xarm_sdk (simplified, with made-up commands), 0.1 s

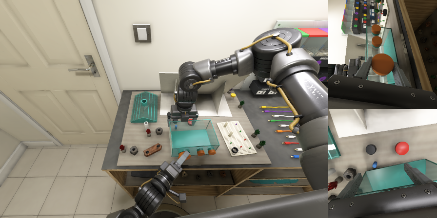R 513 -159 895, 2 0 -100, -8 -100 -1, 110. L 345 -130 888, 64 -74 -19, 1 25 -97, 52. Base. Head -9 49. Camera 127 -12 1465, 65 -10 -75, -15 -99 0
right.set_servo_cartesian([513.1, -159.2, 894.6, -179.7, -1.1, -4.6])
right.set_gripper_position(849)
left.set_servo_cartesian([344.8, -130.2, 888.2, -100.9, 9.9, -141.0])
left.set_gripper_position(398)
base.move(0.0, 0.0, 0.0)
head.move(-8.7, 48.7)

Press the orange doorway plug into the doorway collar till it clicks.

right.set_servo_cartesian([500.6, -157.3, 890.4, -179.9, 0.0, -3.5])
left.set_servo_cartesian([349.9, -128.2, 888.0, -100.9, 10.5, -139.2])
left.set_gripper_position(324)
base.move(0.1, 0.0, 0.0)
